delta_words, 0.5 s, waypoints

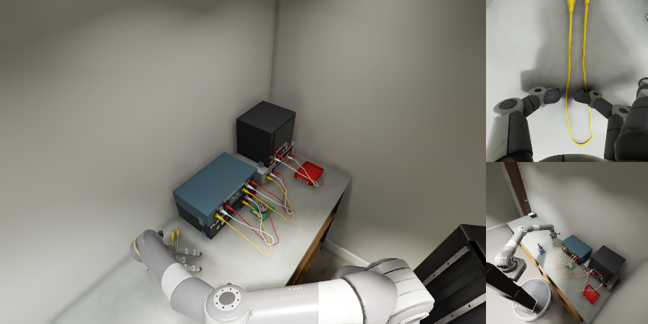R -314 1012 474, 2 98 21, 99 -5 12, 20, tips 0 -23 158, 30 124 157, 0 21 160, -30 123 159. Base. Camera 1017, 0 67 75, 100 1 0

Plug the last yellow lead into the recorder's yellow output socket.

R down 2 close 8t500504499i500500501m500495500r500502498 B500500500
